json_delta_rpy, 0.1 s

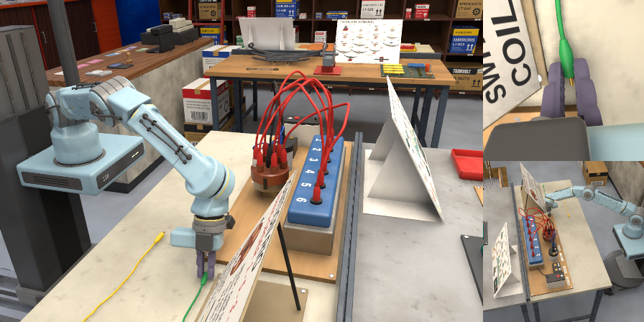R 675 -405 15, 3 -32 -95, -100 -10 0, 10. Base. Camera 943 -998 575, -27 86 -43, 96 29 -3

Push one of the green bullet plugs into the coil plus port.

{"arm": {"position": {"x": -1.8, "y": 2.4, "z": 5.0}, "grip": 0.00}}
